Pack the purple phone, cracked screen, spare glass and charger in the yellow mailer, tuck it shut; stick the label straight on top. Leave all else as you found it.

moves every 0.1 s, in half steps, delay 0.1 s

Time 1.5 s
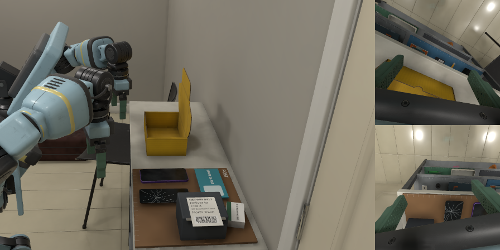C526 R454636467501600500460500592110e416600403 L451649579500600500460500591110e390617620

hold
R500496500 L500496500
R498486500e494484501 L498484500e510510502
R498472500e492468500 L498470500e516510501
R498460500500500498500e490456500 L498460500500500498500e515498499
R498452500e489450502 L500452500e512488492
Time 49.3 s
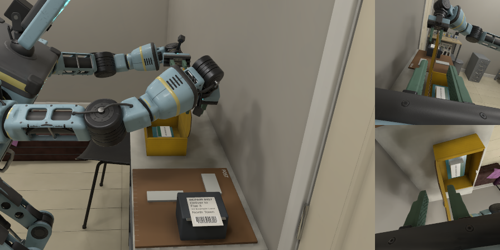C526 R517627545492582557401500485034e458611480 L503619626515500401401500485034e421633664

L504500502
hold
L500500500
R500500502
hold
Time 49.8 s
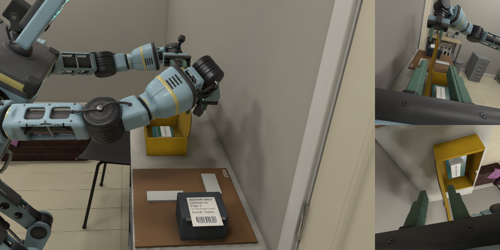C526 R517627544492582557401500485034e458611480 L504619625515500401401500485034e422633663

hold
R500502502 L500500496
R497512508 L502500482
R494522517 L507498463e505518489
R491536527 L511496441
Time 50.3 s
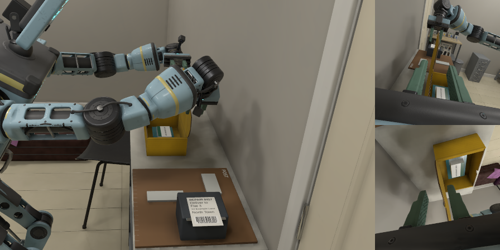C526 R516628546492582557401500485034e458612480 L504619623515500401401500485034e422635662

R488546535 L513496429
R488542531 L512496437500498500500
R491530523500500502466 L510496451500498500466
R496514514 L505498474
L501500492
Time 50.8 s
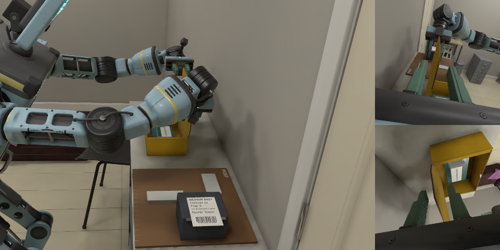C526 R514638553491582557401500485024e458618481 L507618608515500401401500485024e424638658

hold
hold
hold
L500500500500500498500
L496500500502500486500
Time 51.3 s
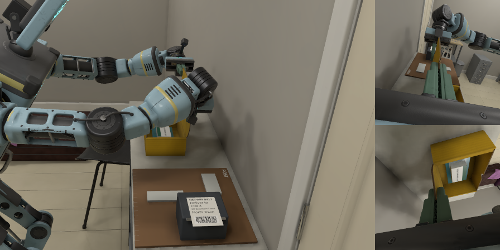C526 R514638554491582557401500485002e458618481 L507618607515500401401500485002e424638658

L492502499504498470500
L484504498506498452500
L480506498507498438500
L480510498510498431500
L482512498511498429500e483524508
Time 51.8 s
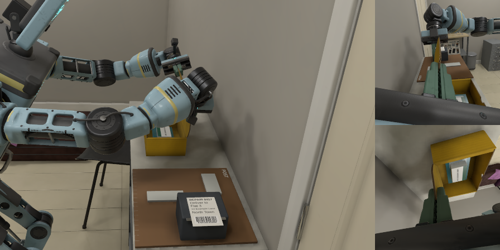C526 R514638553492582557401500485002e458618481 L502619607515500401411544487002e421643660

L482516498511498427500e483524508
L484518500511498427500
L486520500511498427500
L490520501511498427500
L494522501511498429500
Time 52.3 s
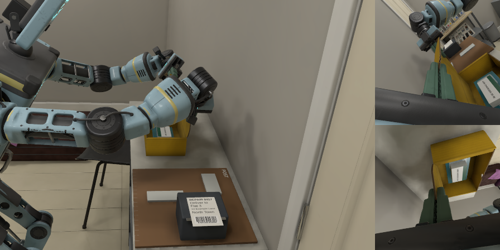C526 R514638553492582557401500485002e458618481 L498623606515500401456590494002e418650660

R498500500500498500500 L496522502511498427500
L500522502511498427500
L502522500511498427500e495520491
L506522501509496429500e497518492
L508520503509496427500
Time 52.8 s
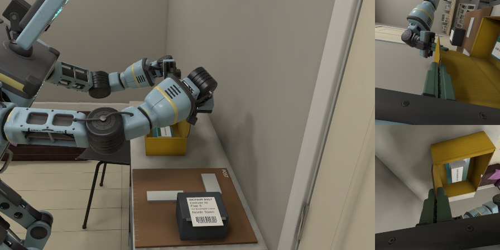C526 R514638553492582557401501485002e458618481 L497630606514500401520598503002e417655657

L510518503511496429500
L512516501508496430500
L512512501507496442500
L510508501505498460500
L506502501501498478500
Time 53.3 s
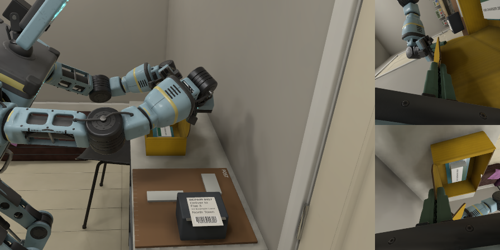C526 R514638553492582557401501485002e458618481 L500634606514501401567573510002e419657653

L502500502499498490522
hold
L500500500
hold
L500504502500498502500
